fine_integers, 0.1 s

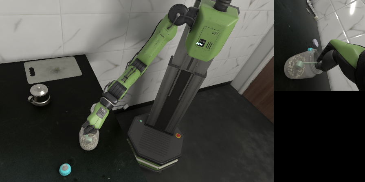R 633 -359 108, 25 -47 -84, 97 16 20, 1, tips 15 34 125, 16 56 127, 6 44 63, -10 43 56. Camera 1062 -133 854, -72 -10 -69, -31 93 19
63312,-35927,10771,17340,19365,-2590,76,1497,3415,12455,1592,5555,12664,643,4427,6317,-1000,4289,5603

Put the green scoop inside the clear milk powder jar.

63311,-35931,10771,17341,19360,-2594,221,1497,3315,12455,1552,6109,12680,643,4327,7117,-1002,4214,6069
